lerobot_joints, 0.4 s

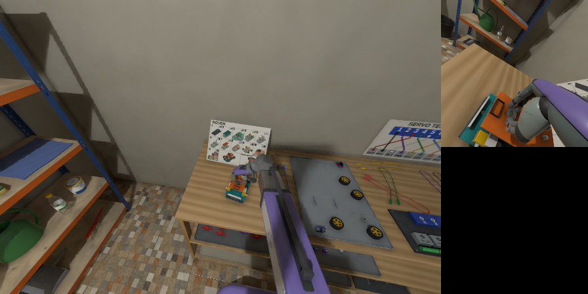R joints -7 82 92 35 -69 -74, 632 180 913, -1 -1 -100, 31 95 -1, 19, tips 14 31 121, 23 64 123, 7 64 122, -9 29 71, -16 30 61. Torso joints 691. Base. Camera 40 186 1680, 75 13 -65, 17 -99 0
{"j1.pos": -7.1, "j2.pos": 82.4, "j3.pos": 91.7, "j4.pos": 35.3, "j5.pos": -69.5, "j6.pos": -73.9, "grip.pos": 20, "thumb_x.pos": 14.0, "thumb_y.pos": 30.6, "thumb_z.pos": 120.9, "index_x.pos": 23.4, "index_y.pos": 64.3, "index_z.pos": 122.9, "middle_x.pos": 6.6, "middle_y.pos": 64.0, "middle_z.pos": 122.5, "ring_x.pos": -8.5, "ring_y.pos": 29.2, "ring_z.pos": 70.8, "little_x.pos": -16.4, "little_y.pos": 30.3, "little_z.pos": 60.8, "t1.pos": 690.9, "forward.pos": 0.0, "left.pos": 0.0, "turn_left.pos": 0.0}

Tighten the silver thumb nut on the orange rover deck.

{"j1.pos": -14.3, "j2.pos": 81.2, "j3.pos": 22.4, "j4.pos": 6.8, "j5.pos": -44.6, "j6.pos": -11.3, "grip.pos": 4, "thumb_x.pos": 16.2, "thumb_y.pos": 39.8, "thumb_z.pos": 118.7, "index_x.pos": 22.4, "index_y.pos": 58.7, "index_z.pos": 121.7, "middle_x.pos": 6.4, "middle_y.pos": 58.0, "middle_z.pos": 120.4, "ring_x.pos": -8.4, "ring_y.pos": 27.8, "ring_z.pos": 65.7, "little_x.pos": -16.2, "little_y.pos": 30.1, "little_z.pos": 57.7, "t1.pos": 690.8, "forward.pos": -0.2, "left.pos": 0.2, "turn_left.pos": 0.0}
